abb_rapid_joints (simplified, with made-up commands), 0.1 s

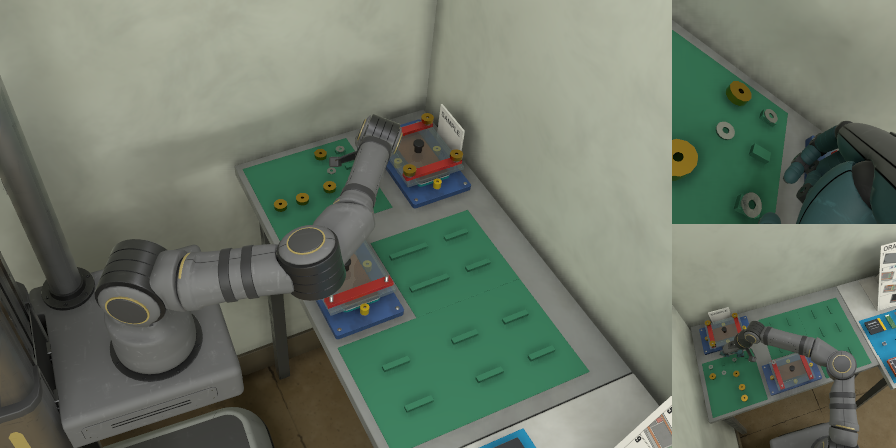R joints 28 79 84 84 -64 50 -24, 525 252 835, 0 0 -100, 28 96 0, 17, tips 14 19 90, 14 60 92, 5 37 62. Torso joints 476. Base. Camera 89 -765 1923, 23 62 -75, 94 -35 0
MoveAbsJ [27.9,79.3,83.8,84.1,-64.0,50.3,-24.4], v10, fine, tool0;
g_MoveTo 17.1;
Set_thumb [14.4,18.5,90.5];
Set_index [14.1,59.8,91.8];
Set_middle [5.2,36.7,62.2];
Set_torso [475.6];
Set_base [0.0,0.0,0.0];

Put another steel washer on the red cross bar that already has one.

MoveAbsJ [27.8,81.0,81.7,85.1,-65.9,47.7,-24.0], v150, fine, tool0;
g_MoveTo 17.5;
Set_thumb [14.4,17.9,91.0];
Set_index [14.0,59.9,91.7];
Set_middle [5.2,36.8,61.8];
